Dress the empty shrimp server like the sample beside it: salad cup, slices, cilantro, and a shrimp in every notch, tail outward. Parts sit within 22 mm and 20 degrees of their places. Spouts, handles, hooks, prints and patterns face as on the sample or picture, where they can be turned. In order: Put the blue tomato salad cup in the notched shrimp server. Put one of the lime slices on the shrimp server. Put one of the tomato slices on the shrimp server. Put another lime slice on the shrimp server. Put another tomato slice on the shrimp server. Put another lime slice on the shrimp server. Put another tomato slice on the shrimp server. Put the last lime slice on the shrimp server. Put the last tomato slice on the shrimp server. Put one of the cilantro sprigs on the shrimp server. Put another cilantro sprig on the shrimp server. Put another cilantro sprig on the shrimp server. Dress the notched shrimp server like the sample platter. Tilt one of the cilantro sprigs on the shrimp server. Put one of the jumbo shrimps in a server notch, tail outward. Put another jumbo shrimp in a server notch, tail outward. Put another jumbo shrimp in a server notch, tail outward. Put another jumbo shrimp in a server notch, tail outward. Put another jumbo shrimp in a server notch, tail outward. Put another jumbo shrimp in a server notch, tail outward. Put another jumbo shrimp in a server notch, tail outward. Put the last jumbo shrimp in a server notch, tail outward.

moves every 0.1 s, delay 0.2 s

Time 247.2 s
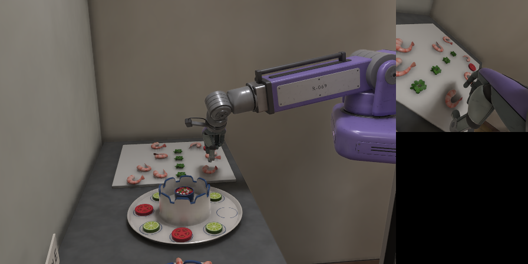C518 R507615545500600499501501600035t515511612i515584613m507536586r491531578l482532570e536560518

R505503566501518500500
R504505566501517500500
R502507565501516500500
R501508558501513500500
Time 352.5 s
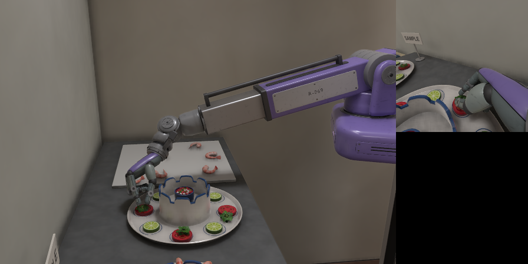C518 R461621474519578440405500469000t515540623i516563622m506537587r492531578l482532571e501578518

Rt499498499i500497500
R501495500501498502500t500493499i500499500
R501491500503494504500t500490499i499504501
R500490499508487507500t500488499i499509501
R500493498512480510500t500490500i499508501
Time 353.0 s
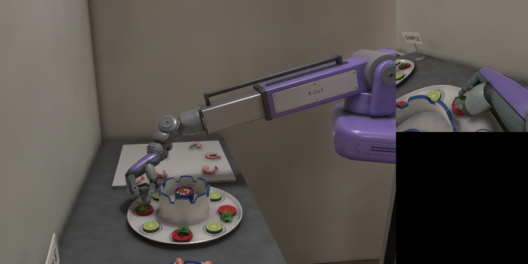C518 R461620474519580444407498464002t515533622i516563622m506536587r492531578l482532571e501577518

R499494496515475512500t500494500
R500495496516472513500
R500495496516471513500
R501497497515470512500
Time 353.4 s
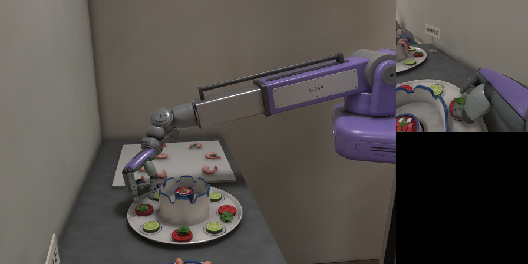C518 R460618473521591465422494438013t515525622i515570623m506536587r492531578l482532571e495571514

R500497497515469511500
R501496496515468510500
R501497496514469510500
R501497497512469509500
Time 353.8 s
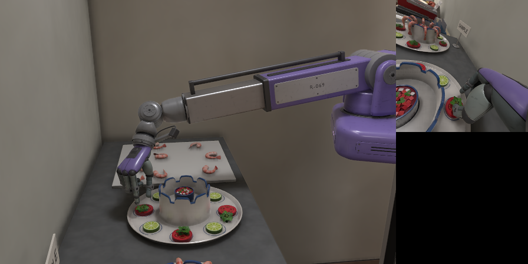C518 R460618472515599492454500411013t515525622i515570623m506536587r492531578l482532571e487565507

R501498497511472507500
R500498497509476505500
R500498498507481504500
R501499499505486502500
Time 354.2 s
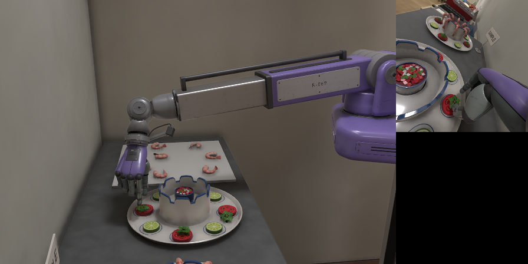C518 R460618472503599511490511401013t515525622i515570623m506536587r492531578l482532571e482562500

R501499500503492501500
hold
hold
hold
